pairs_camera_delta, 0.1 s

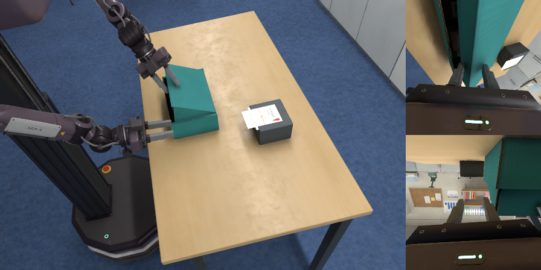R -107 -20 995, 98 -16 14, -21 -67 71, 40. L -107 -167 1078, 57 73 37, 82 -48 -31, 37. Base. Camera 860, -11 -62 -78

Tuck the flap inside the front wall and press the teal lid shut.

R: position x=+47 y=+12 z=-11 rotation rx=-17.2 ry=-3.0 rz=-3.5 grip=+3 | L: position x=-4 y=+11 z=+13 rotation rx=+1.2 ry=+5.4 rz=-4.5 grip=-3 | base forward=+0 left=+0 turn_left=+0.0
